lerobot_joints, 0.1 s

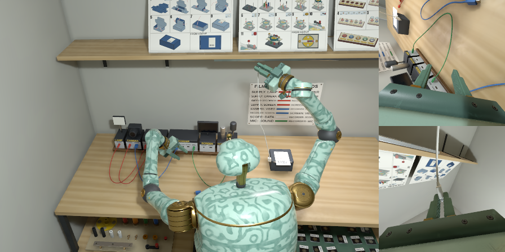R joints 140 45 -48 101 95 -75 30, 473 -170 686, 82 55 18, -41 77 -49, 10. L joints 76 22 -20 75 124 -131 83, 643 163 139, 8 -67 -74, 0 74 -67, 50. Torso joints 187. Base. Camera -716 312 1262, 82 -12 -57, -18 -98 -4
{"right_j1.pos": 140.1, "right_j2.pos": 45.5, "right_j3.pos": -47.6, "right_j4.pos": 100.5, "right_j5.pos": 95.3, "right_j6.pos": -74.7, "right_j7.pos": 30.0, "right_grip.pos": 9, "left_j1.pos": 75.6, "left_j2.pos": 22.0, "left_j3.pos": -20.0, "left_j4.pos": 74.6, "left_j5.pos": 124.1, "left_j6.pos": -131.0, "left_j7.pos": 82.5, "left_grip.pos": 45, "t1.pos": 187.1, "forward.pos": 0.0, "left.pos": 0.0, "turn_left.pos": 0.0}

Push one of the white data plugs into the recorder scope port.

{"right_j1.pos": 140.2, "right_j2.pos": 45.2, "right_j3.pos": -47.7, "right_j4.pos": 100.5, "right_j5.pos": 95.1, "right_j6.pos": -74.7, "right_j7.pos": 30.1, "right_grip.pos": 0, "left_j1.pos": 75.5, "left_j2.pos": 22.1, "left_j3.pos": -19.8, "left_j4.pos": 74.5, "left_j5.pos": 124.1, "left_j6.pos": -131.0, "left_j7.pos": 82.3, "left_grip.pos": 45, "t1.pos": 187.1, "forward.pos": -6.1, "left.pos": -9.8, "turn_left.pos": -5.2}
